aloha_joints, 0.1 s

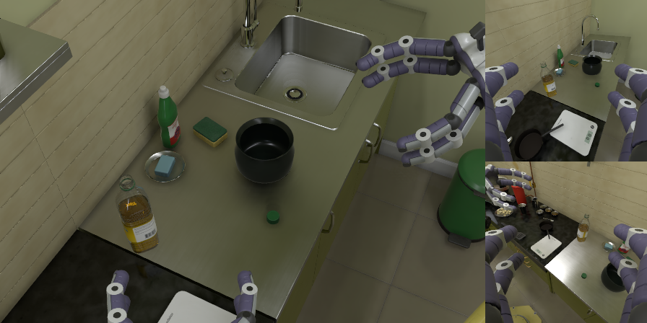R joints 88 42 -32 131 -88 76 -61, 502 -77 547, 46 80 -39, 88 -47 7, 176, tips 29 -102 234, 29 100 235, -29 100 235, -29 -100 234. L joints 25 57 38 141 -83 83 -82, 501 428 448, 78 -57 -27, -61 -78 -11, 177, tips 29 102 235, 29 -100 235, -29 -100 235, -29 100 235. Torso joints 566. Camera 110 616 1302, 49 -41 -77, -66 -75 -2
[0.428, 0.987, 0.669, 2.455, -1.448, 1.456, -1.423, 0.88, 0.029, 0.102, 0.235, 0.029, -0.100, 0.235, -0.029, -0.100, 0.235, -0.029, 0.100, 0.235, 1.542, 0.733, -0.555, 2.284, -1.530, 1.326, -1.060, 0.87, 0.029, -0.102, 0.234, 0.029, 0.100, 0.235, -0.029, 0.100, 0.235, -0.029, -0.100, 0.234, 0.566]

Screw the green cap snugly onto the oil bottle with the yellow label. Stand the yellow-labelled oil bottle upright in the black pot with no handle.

[0.513, 1.065, 0.461, 2.400, -1.511, 1.328, -1.391, 0.80, 0.029, 0.096, 0.235, 0.029, -0.089, 0.235, -0.029, -0.089, 0.235, -0.029, 0.089, 0.235, 1.581, 0.697, -0.657, 2.223, -1.530, 1.427, -1.142, 0.80, 0.029, -0.096, 0.234, 0.029, 0.088, 0.235, -0.029, 0.088, 0.235, -0.029, -0.088, 0.235, 0.566]
